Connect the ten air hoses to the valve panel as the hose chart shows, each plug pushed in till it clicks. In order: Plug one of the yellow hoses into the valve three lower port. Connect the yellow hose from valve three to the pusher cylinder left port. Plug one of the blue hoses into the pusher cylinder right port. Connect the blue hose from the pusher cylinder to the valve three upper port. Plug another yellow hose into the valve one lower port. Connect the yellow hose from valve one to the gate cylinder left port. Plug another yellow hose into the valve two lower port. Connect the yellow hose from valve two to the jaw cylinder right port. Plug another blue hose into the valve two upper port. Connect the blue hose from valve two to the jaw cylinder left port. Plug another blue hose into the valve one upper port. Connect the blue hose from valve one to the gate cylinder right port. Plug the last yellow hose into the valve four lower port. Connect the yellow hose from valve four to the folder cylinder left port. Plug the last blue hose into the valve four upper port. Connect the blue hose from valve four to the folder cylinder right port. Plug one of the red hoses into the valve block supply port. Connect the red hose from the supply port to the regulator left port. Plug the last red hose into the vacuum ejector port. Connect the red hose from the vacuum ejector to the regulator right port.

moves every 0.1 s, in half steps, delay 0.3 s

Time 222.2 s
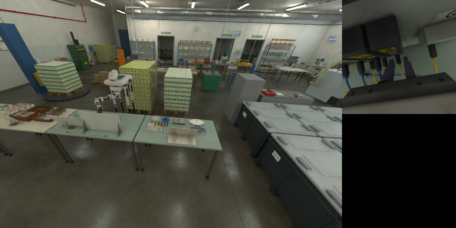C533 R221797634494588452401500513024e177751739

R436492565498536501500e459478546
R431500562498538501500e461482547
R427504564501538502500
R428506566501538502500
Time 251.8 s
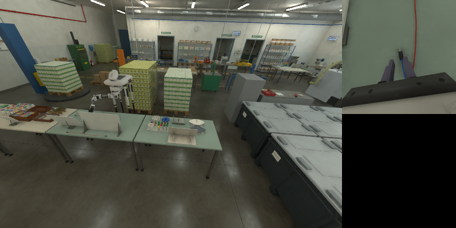C533 R134817694443582495491500600024e146759783

R484536503
R494524500
R498508501
hold
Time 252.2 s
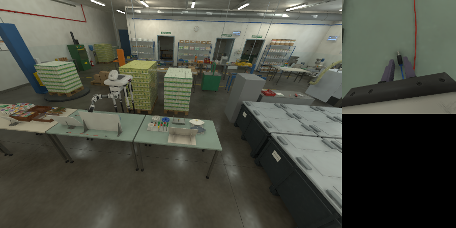C533 R129824695443582496492500600024e146763785

hold
R500502500
R500506500
R500508500
R500500500
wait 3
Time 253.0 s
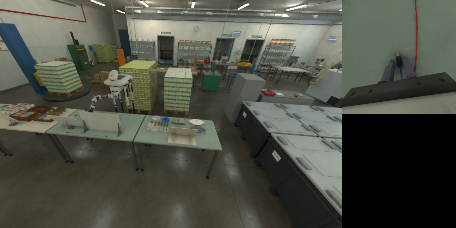C533 R129825695442582495492500600024e146764785

hold
hold
R499500498500500500475
R497500499
R497500499
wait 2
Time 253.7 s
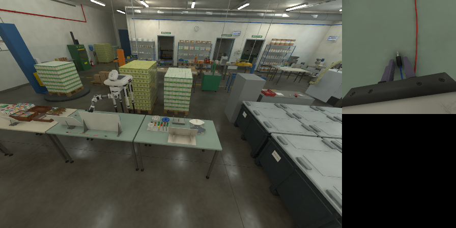C533 R129825695443582495492500600024e146764785

hold
hold
hold
R504474499500494500500
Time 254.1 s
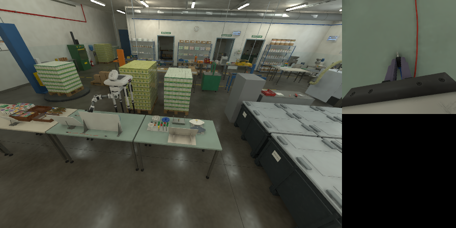C533 R129825695443582495492500600012e146764785

R509444497500484500500
R514416497499476498500e495452523
R516398497499472498500e496440531
R518390496500470500500e497442535
R517392494500468500500e500446532
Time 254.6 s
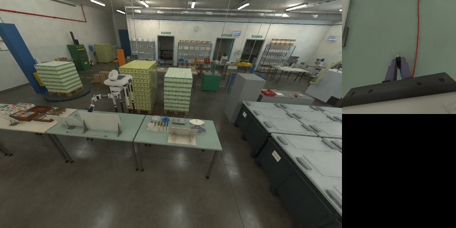C533 R131814694444582489481500598012e145758788

R523398486500466500500
R532408476500464500500
R539426465500464500500
R544442457500464500500e507478485
